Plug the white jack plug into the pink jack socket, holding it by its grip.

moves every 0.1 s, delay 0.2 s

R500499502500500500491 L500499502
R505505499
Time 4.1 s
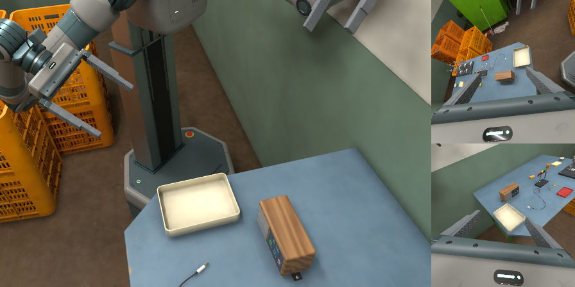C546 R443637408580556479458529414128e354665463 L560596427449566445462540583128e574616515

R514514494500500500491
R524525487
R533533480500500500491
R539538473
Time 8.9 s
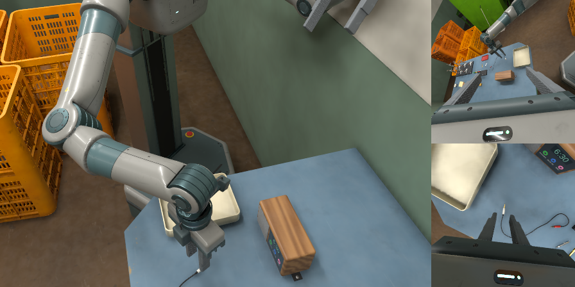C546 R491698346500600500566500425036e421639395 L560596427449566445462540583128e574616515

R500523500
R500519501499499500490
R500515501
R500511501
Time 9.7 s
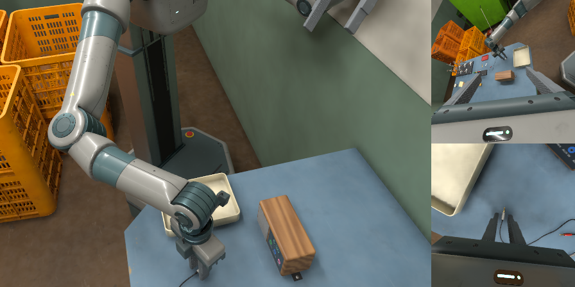C546 R491710346500600500566500425026e422643397 L560596427449566445462540583128e574616515

hold
hold
hold
R500498501500500500486
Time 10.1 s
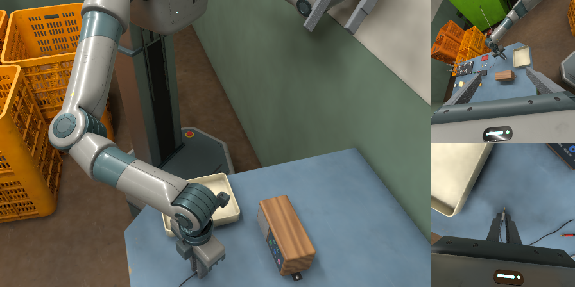C546 R491711346500600500566500425014e422643397 L560596427449566445462540583128e574616515

hold
hold
hold
hold
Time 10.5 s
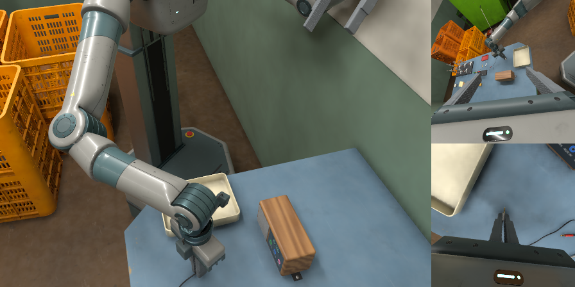C546 R491710346500600500566500425007e422643397 L560596427449566445462540583128e574616515

hold
R501491500497503498500
R504483498494506497500
R508478494489510494500e490500501
R513478491486513492500
R519482489484515491500
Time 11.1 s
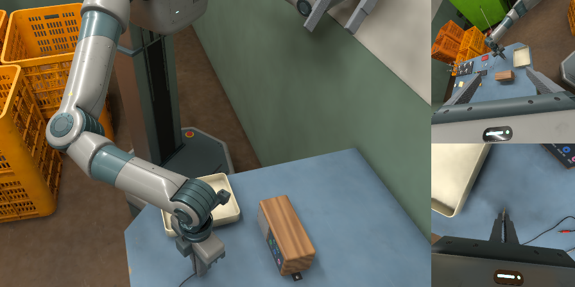C546 R492707345502600495562494422007e420642397 L560596427449566445462540583128e574616515

R523486488483516490500
R526490489483516490500
R527493490482516490500
R527495493482516490500
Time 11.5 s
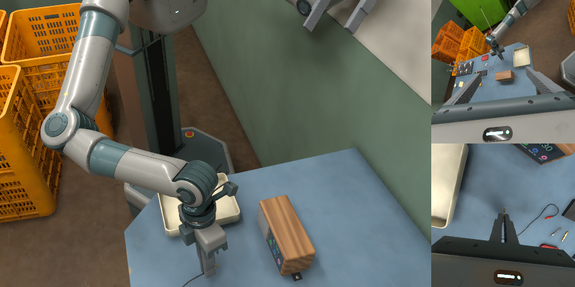C546 R499702341510597476547474415007e417644398 L560596427449566445462540583128e574616515

R527496496483515490500
R525496500486512492500
R521497502490509494500
R514497502
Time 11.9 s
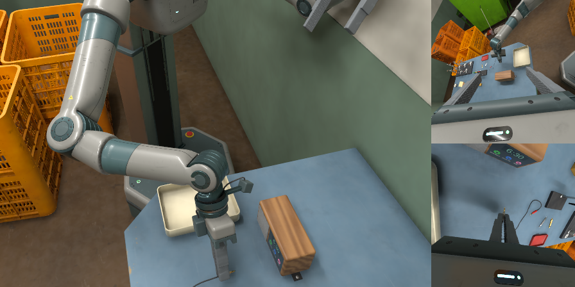C546 R507702339513589457529455415007e419649400 L560596427449566445462540583128e574616515

R508498502
hold
hold
hold
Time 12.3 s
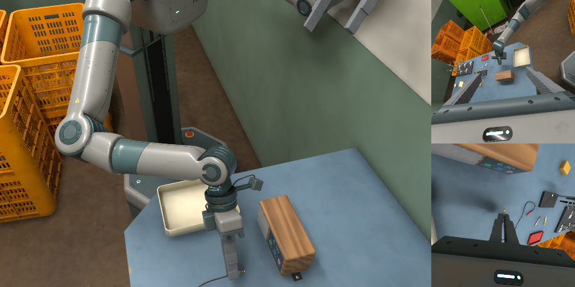C546 R511701339514587452524450417007e422651401 L560596427449566445462540583128e574616515

hold
R510499505
R521499508
R530499511
R533499512499500500500
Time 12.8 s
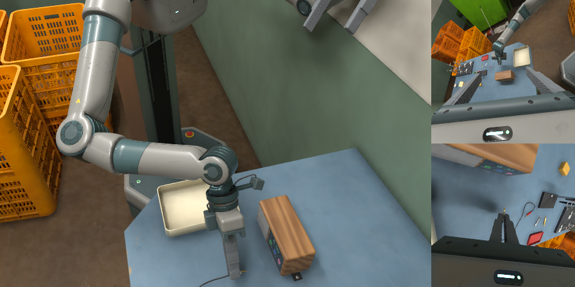C546 R513701340514587452524450417007e424652401 L559596427449566445462540583128e574616515

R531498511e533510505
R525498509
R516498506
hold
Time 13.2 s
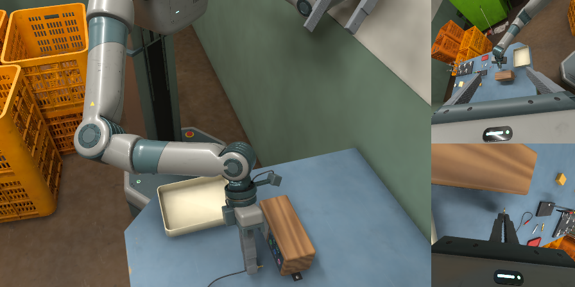C546 R523701343514587452524450417007e434654402 L560596427449566445462540583128e574616515

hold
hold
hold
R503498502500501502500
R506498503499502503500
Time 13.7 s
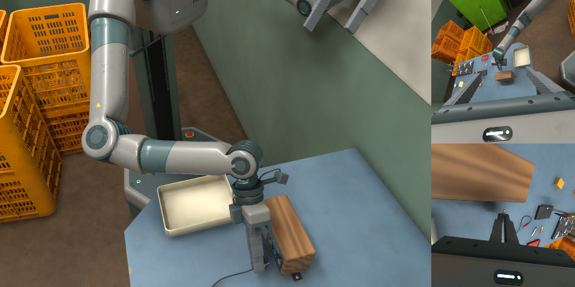C546 R525701343514586452524450417007e436655402 L560596427449566445462540583128e574616515

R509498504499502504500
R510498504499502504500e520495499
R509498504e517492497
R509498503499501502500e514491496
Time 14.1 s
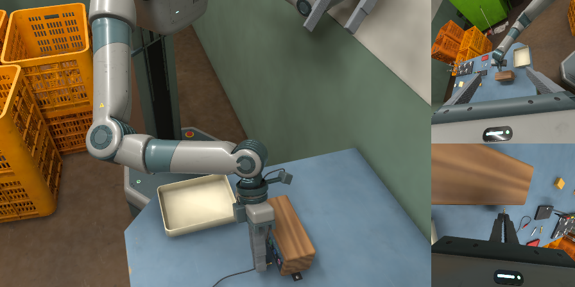C546 R527701344511587451524450417007e440654402 L560596427449566445462540583128e574616515

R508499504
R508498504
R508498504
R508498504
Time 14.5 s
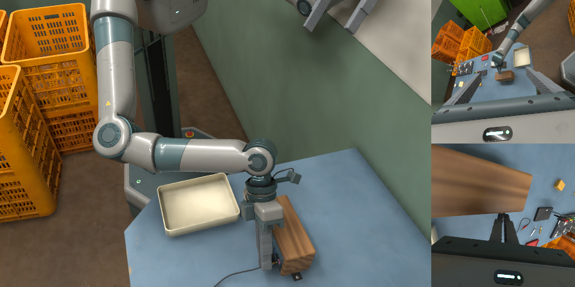C546 R530701344508586450524450417007e444652401 L560596427449566445462540583128e574616515

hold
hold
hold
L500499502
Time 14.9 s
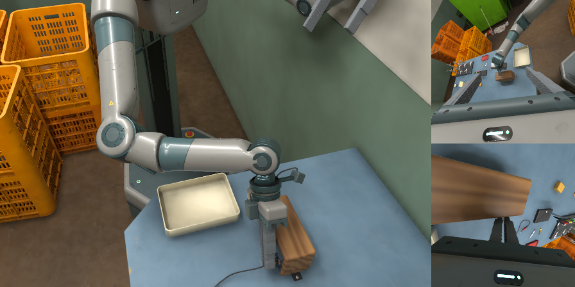C546 R532702345507586450524450417007e445652402 L559596427449566445462540583128e574616515

hold
hold
R502498502
R504498502
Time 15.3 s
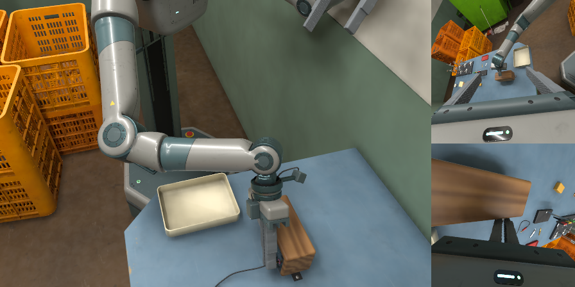C546 R533702345507587450524450417007e446652402 L560596427449566445462540583128e574616515

R505498503
R507498504
R508497505
R509497505e507496499
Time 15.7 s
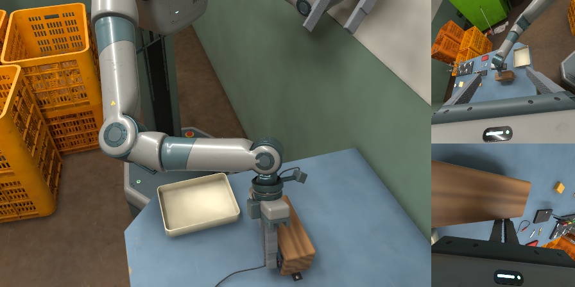C546 R533702345507586450524450417007e447652402 L559596426449566445462540583128e574616515

R510497505e507493497
R511497506e506492497
Re505494498
hold
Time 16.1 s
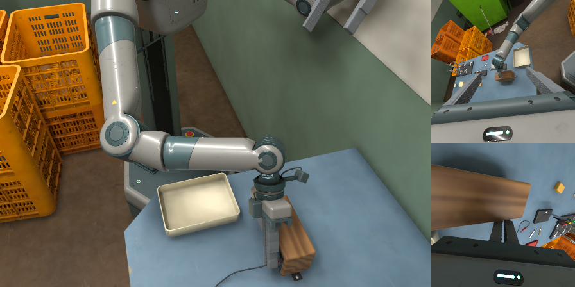C546 R534702346506586450524450417007e448651401 L559596426449566445462540583128e574616515

hold
R508498505 L501499503
hold
L500499502
hold
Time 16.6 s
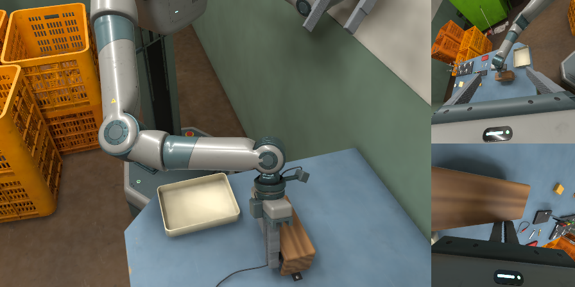C546 R534702346507586450524450417007e447650401 L559596427449566445462540583128e574616515

R508498505501499497500
R508497505501498496500
hold
R508497505501498496500
hold
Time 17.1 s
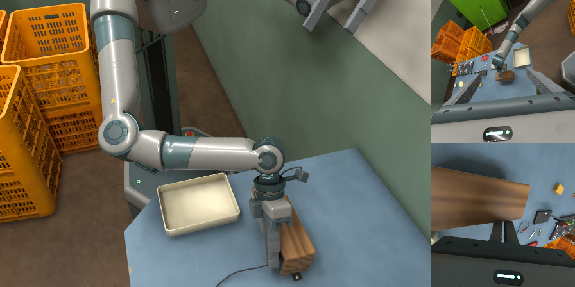C546 R534702346507587450524450417007e447650401 L559596426449566445462540583128e574616515

L500499503
L501499503
hold
hold
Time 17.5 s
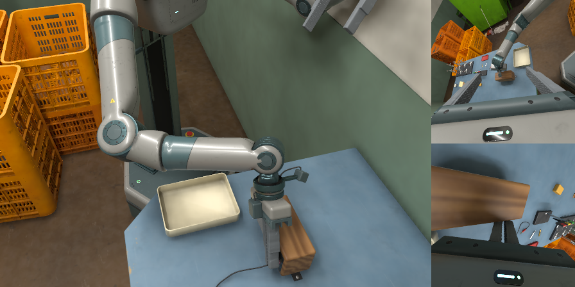C546 R534702346508587451524450417007e446650400 L559596427449566445462540583128e574616515

R506498504
R503498503
R501498502 L500499502
R499498501
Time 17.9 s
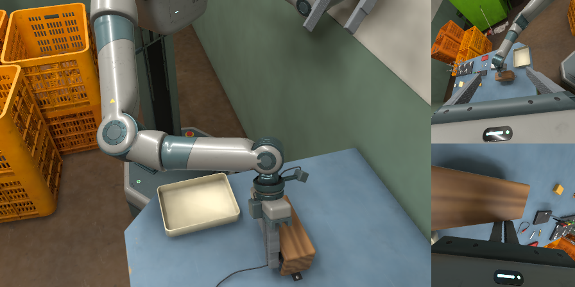C546 R534702346509587451524450417007e446650400 L559596427449566445462540583128e574616515

hold
hold
R500498501 L499499502
R499498501 L498499501
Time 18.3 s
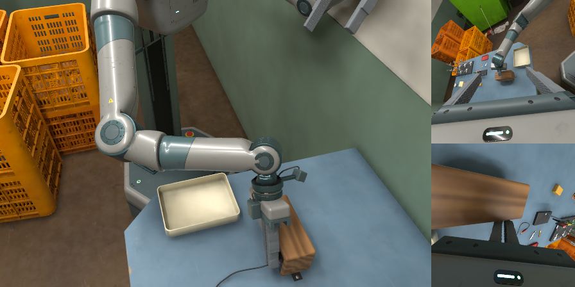C546 R534702346510587451524450417007e445650400 L560596427449566445462540583128e574616515

hold
hold
R498498501500500499524
R499498501 L500498503
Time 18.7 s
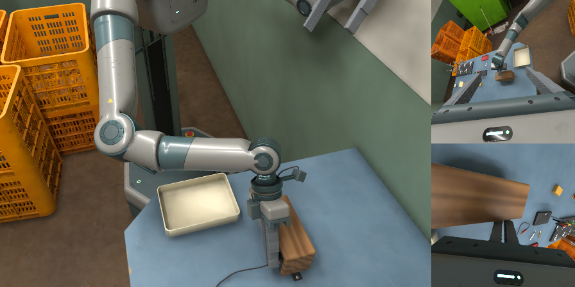C546 R534702346511587451524450417008e444650400 L559596426449566445462540583128e574616515

hold
hold
R500497502
R496491505 L500499502
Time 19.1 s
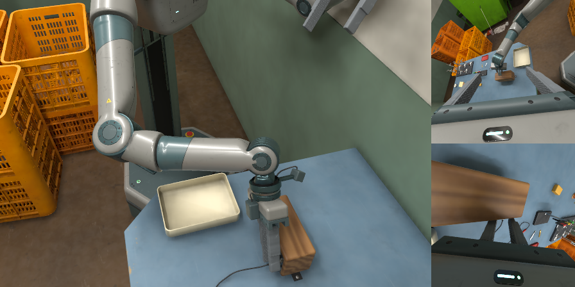C546 R533701345511587451524450417031e444650400 L559596427449566445462540583128e574616515

R491482507
R485471510
R481462512 L499499502
R478455513
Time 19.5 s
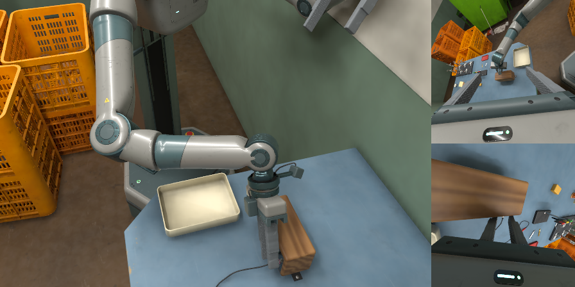C546 R531697347512587451524450417031e441648399 L560596427449566445462540583128e574616515

R477452513
R479456511
R482463509
R488476507
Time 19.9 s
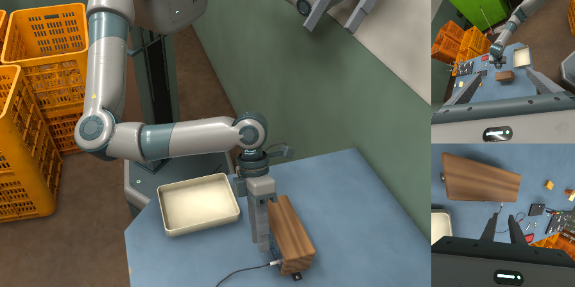C546 R525683351512586451523450417031e434643396 L560596427449566445462540583128e574616515

R493486504500500501500
hold
hold
hold
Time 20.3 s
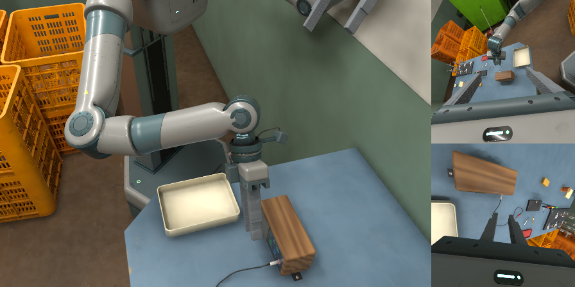C546 R522678352511587451524450417031e432640395 L560596427449566445462540583128e574616515

hold
hold
hold
hold
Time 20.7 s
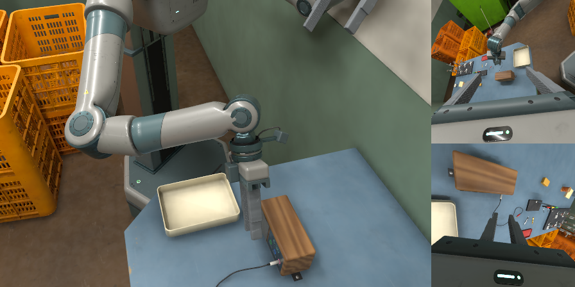C546 R522678352511587451524450417031e432640395 L560596427449566445462540583128e574616515

hold
hold
hold
hold
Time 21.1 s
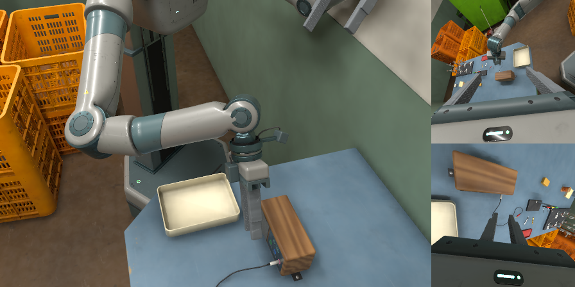C546 R522678352511587451524450417031e432640395 L560596427449566445462540583128e574616515

done
